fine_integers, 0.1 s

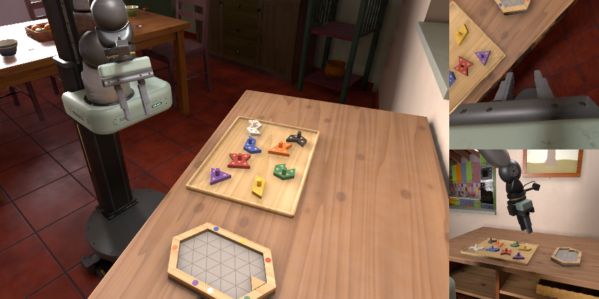R 406 -119 223, 34 -9 -93, -32 -95 -3, 36. Base. Camera 1028 -481 593, -56 60 -57, 73 68 0
40598,-11910,22315,30177,-4988,5608,3606,0,0,0

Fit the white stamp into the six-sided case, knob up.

41253,-11151,22111,30155,-4767,5697,3606,0,10,0
